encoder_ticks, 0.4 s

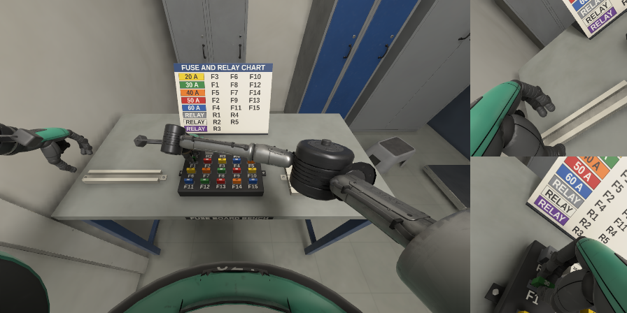R joints 65 -6 -86 70 26 -80 82, 484 163 71, -1 0 -100, 100 -3 -1, 4, tips 15 36 124, 24 55 126, 6 56 125, -10 43 56, -22 42 51. L joints -29 57 40 121 63 -71 7, 385 447 184, 0 0 -100, -100 1 0, 47, tips 15 -15 124, 24 -78 126, 7 -78 125, -10 -40 66, -22 -39 60. Torso joints 361. Base. Head 0 49. Camera 90 0 554, 64 0 -77, 0 -100 0
2784,1975,1071,2842,2345,1132,2979,4,15,36,124,24,55,126,6,56,125,-10,43,56,-22,42,51,1720,2692,2505,3422,2760,1237,2126,47,15,-15,124,24,-78,126,7,-78,125,-10,-40,66,-22,-39,60,361,0,0,2048,2048,2603

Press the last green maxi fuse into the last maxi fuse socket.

2775,1972,1066,2828,2338,1144,2980,0,17,48,120,22,48,123,6,50,122,-10,42,57,-22,42,51,1721,2694,2503,3419,2761,1239,2127,47,15,-15,124,24,-77,126,7,-78,125,-10,-40,65,-21,-39,59,361,0,0,2048,2049,2603
